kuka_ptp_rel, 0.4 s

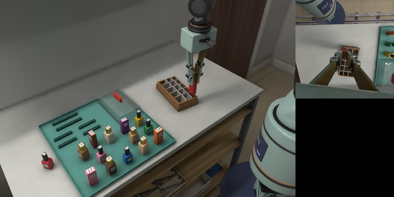R joints 17 13 139 0 29 -143, 459 -135 144, 0 0 -100, 81 58 0, 19. Torso joints 23. Base. Camera 528 831 827, 11 -76 -64, -99 -13 -2

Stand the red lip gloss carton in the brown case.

PTP_REL {A1 -0.09, A2 1.08, A3 0.50, A4 -0.03, A5 -1.58, A6 0.11}
GRIP(14.5)
